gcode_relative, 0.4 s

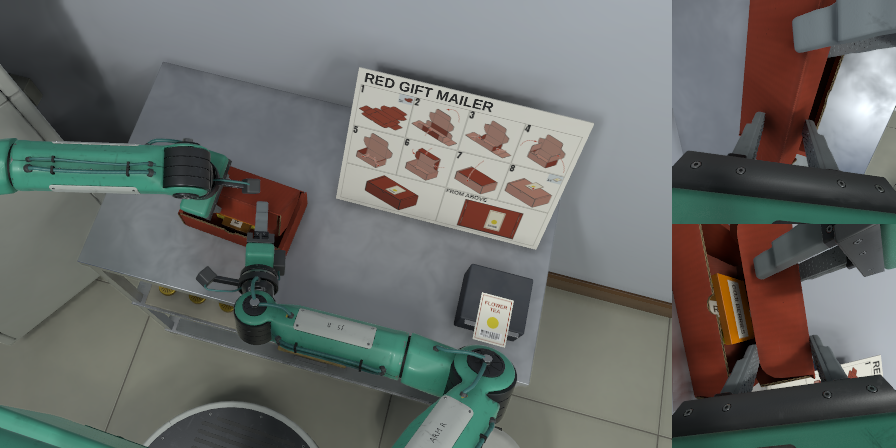R 569 43 127, 89 32 -32, 34 -1 94, 59. L 591 134 134, 23 0 -97, -97 2 -23, 45. Base. Camera 205 -214 1263, 33 10 -94, 31 -95 1

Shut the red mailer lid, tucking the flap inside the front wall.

T1 G91 G1 X6.6 Y0.0 Z-2.1 A-0.4 B-14.7 C0.2 S57.3
T2 G91 G1 X2.4 Y-0.2 Z-2.0 A-0.2 B-7.3 C-0.1 S35.1
